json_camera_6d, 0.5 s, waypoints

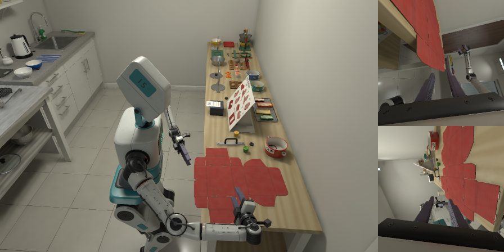R 227 332 1200, -9 -33 94, -27 92 30, 45. L -4 224 1572, 39 67 -63, 2 -69 -73, 40. Base. Camera 1166, 0 -80 -61
{"right": {"position": [0.227, 0.332, 1.200], "rotation": [0.959, 0.223, 0.175, -0.267, 0.916, 0.298], "gripper": 0.045}, "left": {"position": [-0.004, 0.224, 1.572], "rotation": [0.920, -0.274, 0.281, 0.017, -0.688, -0.726], "gripper": 0.040}, "base": [0.000, 0.000, 0.000]}

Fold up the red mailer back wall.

{"right": {"position": [0.227, 0.332, 1.200], "rotation": [0.959, 0.223, 0.175, -0.267, 0.916, 0.298], "gripper": 0.045}, "left": {"position": [0.031, 0.272, 1.565], "rotation": [0.888, -0.280, 0.365, 0.000, -0.793, -0.609], "gripper": 0.040}, "base": [0.000, 0.000, 0.000]}
